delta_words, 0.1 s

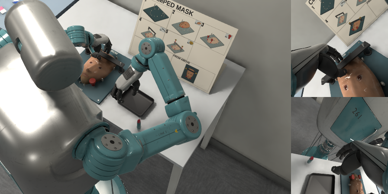R -49 993 636, 0 100 0, -88 0 -48, 37, tips 15 21 124, 24 73 126, 6 73 125. L -169 1087 914, 1 100 1, -57 1 -82, 33, tips 15 -23 124, 24 -71 125, 6 -70 125. Base. Camera 1154, 1 84 54, 100 -2 0

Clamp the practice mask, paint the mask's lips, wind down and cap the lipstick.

R right 5 near 2 open 1t500499500i500501500m500502500 L right 1 up 6 tipaway 0 open 2t500503500i500497500m500497500 B500500500
